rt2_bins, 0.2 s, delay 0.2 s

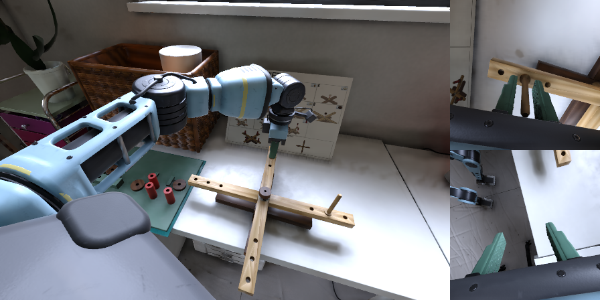R 533 -211 181, -13 33 -93, 93 37 0, 62. L 661 226 96, 0 0 -100, -90 -43 0, 25. Base. Head 39 41. Camera 202 54 510, 58 48 -66, 64 -77 0

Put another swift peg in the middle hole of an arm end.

0 128 128 128 128 128 128 111 123 135 153 128 128 128 198 128 128 128 128 128
